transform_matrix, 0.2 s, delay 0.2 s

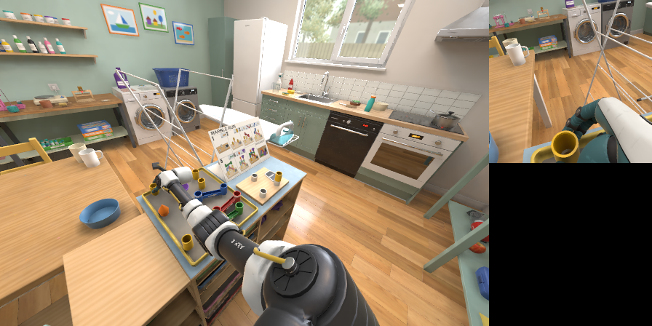R 742 -363 849, 46 52 -72, 75 -66 0, 29, tips 15 24 124, 24 68 125, 6 69 125, -10 40 59, -21 40 54. Base. Head -57 31. Camera 76 -80 1419, 42 -72 -56, -84 -54 6
matrix: 0.474 0.754 0.456 0.742 0.542 -0.657 0.524 -0.363 0.694 -0.001 -0.720 0.849; gripper: 0.029; thumb: 0.015 0.024 0.124; index: 0.024 0.068 0.125; middle: 0.006 0.069 0.125; ring: -0.010 0.040 0.059; little: -0.021 0.040 0.054
base: 0.000 0.000 0.000
head: -1.001 0.549

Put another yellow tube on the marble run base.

matrix: 0.554 0.640 0.531 0.739 0.459 -0.768 0.446 -0.365 0.694 -0.003 -0.720 0.880; gripper: 0.015; thumb: 0.016 0.038 0.121; index: 0.023 0.061 0.123; middle: 0.006 0.061 0.123; ring: -0.011 0.042 0.056; little: -0.021 0.042 0.051
